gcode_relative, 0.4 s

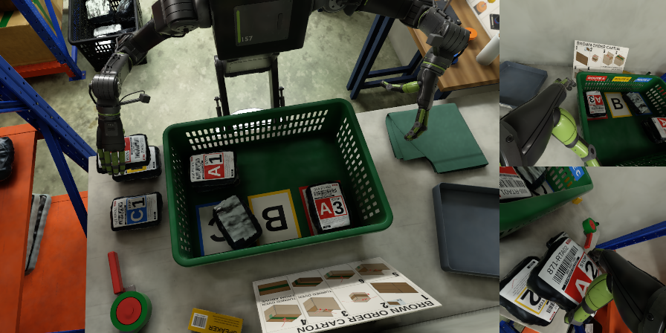R 306 -503 162, 3 -30 -95, 100 5 2, 96, tips 15 -17 120, 21 115 117, 4 114 121, -13 113 118, -28 107 101. L 412 299 327, -3 -72 -69, -98 -12 16, 96, tips 15 36 106, 22 -130 107, 4 -131 108, -12 -131 104, -31 -125 83. Base. Camera 835 -171 1087, -40 7 -91, 18 98 -1

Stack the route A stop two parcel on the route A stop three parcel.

T1 G91 G1 X62.7 Y21.8 Z68.0 A-3.5 B-4.9 C8.5 S96.0
T1 M100 (thumb) -0.3 -1.4 0.1
T1 M100 (middle) 1.0 -0.7 -0.5
T2 G91 G1 X0.5 Y-0.3 Z-0.1
